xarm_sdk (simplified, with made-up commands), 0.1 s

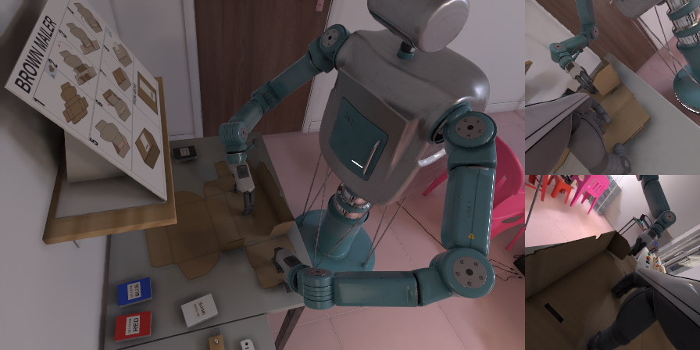R 475 -74 15, 12 1 -99, 9 100 2, 80, tips 15 0 125, 20 95 125, 4 94 125. L 486 196 8, 9 -12 -99, 12 99 -11, 24, tips 17 -19 108, 17 -73 108, 6 -44 74. Base. Camera 776 473 822, -38 -56 -73, -87 48 9
right.set_servo_cartesian([474.6, -74.0, 15.3, 178.6, 6.5, 174.9])
right.set_gripper_position(710)
right.move_thumb(14.6, -0.4, 124.7)
right.move_index(19.7, 95.3, 124.6)
right.move_middle(4.2, 94.3, 124.9)
left.set_servo_cartesian([486.4, 196.5, 7.8, -173.7, 6.1, 173.7])
left.set_gripper_position(217)
left.move_thumb(16.9, -18.8, 108.0)
left.move_index(16.8, -73.0, 107.9)
left.move_middle(5.8, -43.6, 74.5)
base.move(0.0, 0.0, 0.0)

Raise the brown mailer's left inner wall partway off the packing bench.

right.set_servo_cartesian([473.2, -77.7, 0.3, 180.3, 6.1, 175.1])
right.set_gripper_position(708)
right.move_thumb(15.1, 0.0, 124.4)
right.move_index(20.8, 93.5, 125.5)
right.move_middle(4.2, 95.1, 124.9)
left.set_servo_cartesian([486.4, 189.2, 21.1, -173.5, 6.0, 173.6])
left.set_gripper_position(183)
left.move_thumb(16.9, -22.8, 106.0)
left.move_index(16.8, -72.9, 107.6)
left.move_middle(5.7, -43.6, 74.0)
